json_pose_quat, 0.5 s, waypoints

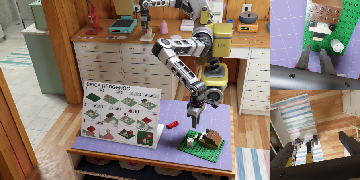R 488 -285 229, 0 0 -100, 0 -100 0, 110. L 46 622 103, 0 0 -100, 35 94 0, 24. Base. Camera 14 1709 1019, 24 -80 -55, -97 -24 -8
{"right": {"position": [0.488, -0.285, 0.229], "rotation": [0.000, 1.000, 0.000, 0.001], "gripper": 0.110}, "left": {"position": [0.046, 0.622, 0.103], "rotation": [0.002, 0.179, 0.984, 0.001], "gripper": 0.024}, "base": [0.000, 0.000, 0.000]}

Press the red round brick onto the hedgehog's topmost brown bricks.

{"right": {"rotation": [0.000, 1.000, 0.000, 0.000]}, "left": {"position": [0.169, 0.510, 0.092], "rotation": [0.002, 0.235, 0.972, -0.001], "gripper": 0.027}}
